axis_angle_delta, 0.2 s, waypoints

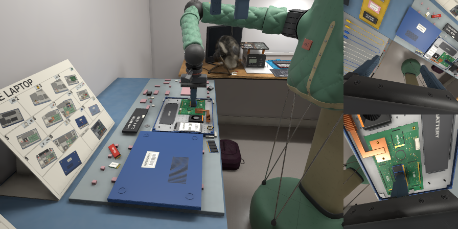R 654 -65 42, -1 -1 -100, 96 -29 0, 0. L 740 462 445, 0 0 -100, 0 -100 0, 110. Base. Camera 921 911 467, -15 -89 -44, -98 18 -1

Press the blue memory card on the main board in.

right position: 0.0 0.0 1.0; rotation: 0.44 -0.64 -0.63 0.8; gripper: 4.0
left position: 0.0 0.0 0.0
base: 0.0 0.0 0.0
